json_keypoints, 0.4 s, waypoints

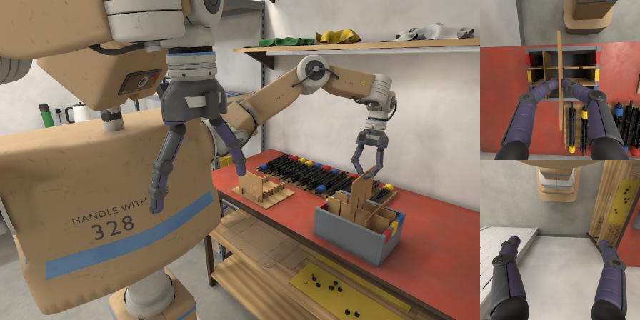R 282 33 1269, 0 0 -100, 0 100 0, 126, tips 0 -74 146, 0 74 147. L 263 658 1055, 4 -28 -96, -100 -2 -4, 0, tips 0 8 145, 0 -6 146. Base. Camera 577 -154 1447, -69 61 -39, 67 74 -4
{"right": {"points": [282.5, 33.6, 1388.9, 282.1, -39.6, 1269.0, 282.2, 106.5, 1268.8], "thumb": [0.0, -74.4, 146.1], "index": [0.0, 73.6, 146.7]}, "left": {"points": [258.0, 690.8, 1169.8, 253.4, 657.5, 1054.2, 273.3, 657.9, 1055.0], "thumb": [0.0, 7.9, 145.1], "index": [0.0, -6.4, 146.2]}, "base": [0.0, 0.0, 0.000]}

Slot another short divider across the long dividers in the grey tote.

{"right": {"points": [282.5, 33.7, 1388.8, 282.1, -39.7, 1269.0, 282.2, 106.4, 1268.6]}, "left": {"points": [257.2, 688.8, 1134.5, 252.9, 654.5, 1019.2, 272.9, 654.9, 1020.1], "thumb": [0.0, -9.5, 135.7], "index": [0.0, 20.1, 130.2]}}
